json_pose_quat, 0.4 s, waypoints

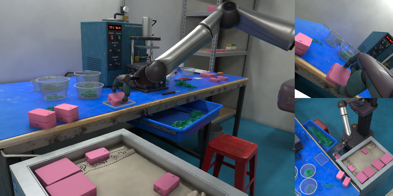R 685 373 206, 45 2 -89, 89 3 45, 30, tips 15 16 124, 15 76 125, 6 45 62, -10 42 56, -22 42 51. Camera -39 904 466, 69 -67 -28, -69 -72 4
{"arm": {"position": [0.685, 0.373, 0.206], "rotation": [0.160, 0.675, 0.701, 0.165], "gripper": 0.030, "thumb": [0.015, 0.016, 0.124], "index": [0.015, 0.076, 0.125], "middle": [0.006, 0.045, 0.062], "ring": [-0.010, 0.042, 0.056], "little": [-0.022, 0.042, 0.051]}}

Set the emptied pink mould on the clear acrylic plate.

{"arm": {"position": [0.799, 0.284, 0.192], "rotation": [0.111, 0.685, 0.711, 0.113], "gripper": 0.014, "thumb": [0.017, 0.040, 0.119], "index": [0.018, 0.052, 0.119], "little": [-0.021, 0.041, 0.052]}}
